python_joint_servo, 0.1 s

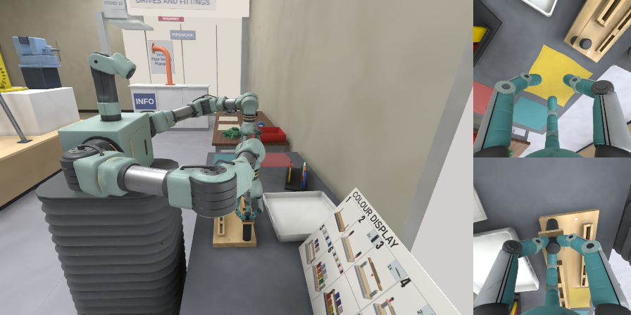R joints 93 28 -93 103 -122 105 79, 485 -99 128, 0 0 -100, -79 61 0, 16, tips 0 -14 145, 15 9 146, -15 8 145. L joints 102 50 -90 92 -124 122 -119, 521 312 225, 0 0 -100, -50 -87 0, 41, tips 0 29 146, 25 -14 147, -25 -14 146. Torso joints 341. Base. Camera 406 -779 617, 5 93 -37, 100 -5 1
right.servo_j([1.617, 0.485, -1.632, 1.791, -2.125, 1.841, 1.383])
right.gripper.move(0.016)
right.move_thumb(0.000, -0.014, 0.145)
right.move_index(0.015, 0.009, 0.146)
right.move_middle(-0.015, 0.008, 0.145)
left.servo_j([1.780, 0.867, -1.577, 1.608, -2.164, 2.122, -2.070])
left.gripper.move(0.041)
left.move_thumb(0.000, 0.029, 0.146)
left.move_index(0.025, -0.014, 0.147)
left.move_middle(-0.025, -0.014, 0.146)
torso.move(0.341)
base.move(0.000, 0.000, 0.000)

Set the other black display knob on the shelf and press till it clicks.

right.servo_j([1.611, 0.486, -1.634, 1.794, -2.129, 1.836, 1.387])
right.gripper.move(0.001)
right.move_thumb(0.000, 0.008, 0.132)
right.move_index(-0.014, -0.008, 0.124)
right.move_middle(0.013, -0.006, 0.125)
left.servo_j([1.781, 0.868, -1.577, 1.608, -2.164, 2.122, -2.069])
left.move_thumb(0.000, 0.028, 0.147)
